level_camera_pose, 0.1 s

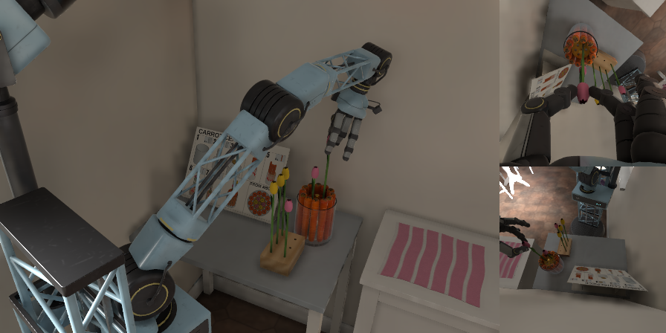R 285 649 1280, -32 95 0, -1 0 -100, 18, tips 0 -21 176, 30 99 175, 0 20 178, -30 95 175. Base. Camera 1806, 1 51 86, 100 -2 0
R571662570468595500499500400018t500500500i500500500m500500500r500500500 B500500500

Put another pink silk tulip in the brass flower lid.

R571672570468595500499500400003t500507497m500488496
